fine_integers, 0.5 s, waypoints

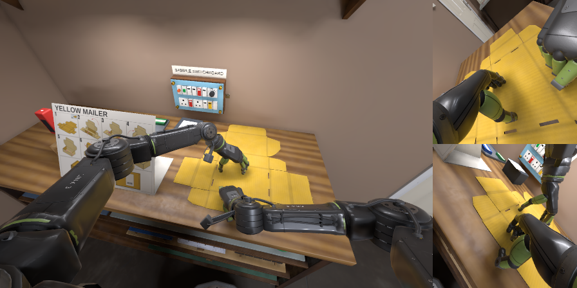R 390 43 -2, 8 6 -100, 90 43 10, 25, tips 17 19 106, 16 74 107, 6 44 74, -10 40 66, -21 39 59. L 545 41 17, 1 0 -100, -14 99 0, 77, tips 15 -2 125, 21 -95 126, 4 -94 124, -12 -97 122, -28 -97 106. Base. Head 12 43. Camera 99 15 589, 71 15 -69, 20 -98 0
38990,4335,-168,16483,26254,1413,2523,1713,1871,10634,1647,7437,10733,619,4352,7425,-994,4034,6563,-2092,3940,5916,54500,4057,1666,-2204,31250,29,7722,1527,-222,12482,2127,-9505,12564,437,-9383,12442,-1245,-9667,12162,-2798,-9693,10620,0,0,0,2019,7589

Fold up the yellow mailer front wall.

40127,4298,389,16482,26082,1526,1322,1627,2025,10658,1631,7353,10752,636,4354,7447,-998,4033,6545,-2059,3946,5912,53745,4579,-180,-2278,31345,25,8230,1501,193,12448,2058,-9525,12540,425,-9562,12517,-1248,-9684,12166,-2810,-9741,10599,-3,-5,2,2023,7589
